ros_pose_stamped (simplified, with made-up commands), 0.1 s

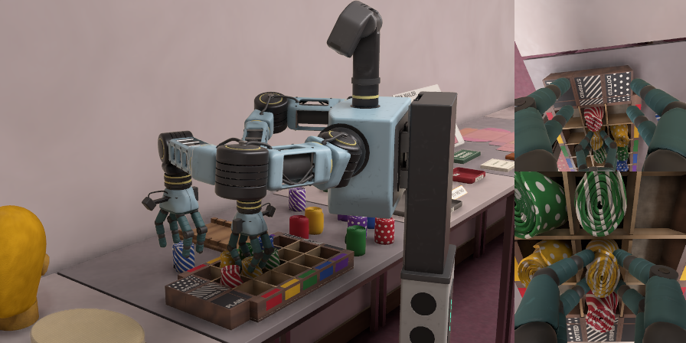R 306 110 890, 0 0 -100, -93 36 0, 19, tips 19 -14 132, 19 21 132, -19 18 132, -19 -16 132. L 403 284 990, 0 0 -100, 88 -47 0, 66, tips 19 41 131, 19 -41 131, -19 -41 131, -19 41 131. Base. Camera -239 1597 1536, 32 -91 -25, -94 -33 -2
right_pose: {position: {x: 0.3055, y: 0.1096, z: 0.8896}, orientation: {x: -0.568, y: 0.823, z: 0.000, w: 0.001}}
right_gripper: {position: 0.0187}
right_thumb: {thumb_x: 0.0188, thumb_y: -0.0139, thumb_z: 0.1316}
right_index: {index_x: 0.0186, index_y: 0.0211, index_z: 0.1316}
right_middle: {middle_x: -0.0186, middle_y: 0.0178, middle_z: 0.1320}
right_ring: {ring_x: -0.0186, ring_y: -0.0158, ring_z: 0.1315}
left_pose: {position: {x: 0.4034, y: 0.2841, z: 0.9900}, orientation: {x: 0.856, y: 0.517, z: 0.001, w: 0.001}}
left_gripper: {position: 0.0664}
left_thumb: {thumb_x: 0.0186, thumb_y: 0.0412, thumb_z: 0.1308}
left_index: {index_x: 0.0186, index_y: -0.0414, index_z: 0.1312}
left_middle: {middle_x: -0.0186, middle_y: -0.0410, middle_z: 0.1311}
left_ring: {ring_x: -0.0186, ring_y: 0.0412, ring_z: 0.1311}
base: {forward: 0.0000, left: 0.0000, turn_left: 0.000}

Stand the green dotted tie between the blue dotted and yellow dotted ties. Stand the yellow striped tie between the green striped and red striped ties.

right_pose: {position: {x: 0.3055, y: 0.1079, z: 0.8900}, orientation: {x: -0.568, y: 0.823, z: -0.001, w: 0.001}}
right_gripper: {position: 0.0040}
right_thumb: {thumb_x: 0.0188, thumb_y: -0.0093, thumb_z: 0.1301}
right_index: {index_x: 0.0186, index_y: 0.0147, index_z: 0.1301}
right_middle: {middle_x: -0.0186, middle_y: 0.0095, middle_z: 0.1299}
right_ring: {ring_x: -0.0186, ring_y: -0.0085, ring_z: 0.1296}
left_pose: {position: {x: 0.4038, y: 0.2832, z: 0.9903}, orientation: {x: 0.856, y: 0.517, z: 0.001, w: 0.002}}
left_thumb: {thumb_x: 0.0186, thumb_y: 0.0420, thumb_z: 0.1313}
left_index: {index_x: 0.0186, index_y: -0.0413, index_z: 0.1306}
left_middle: {middle_x: -0.0186, middle_y: -0.0414, middle_z: 0.1311}
left_ring: {ring_x: -0.0186, ring_y: 0.0414, ring_z: 0.1315}
base: {forward: 0.0001, left: 0.0000, turn_left: 0.000}
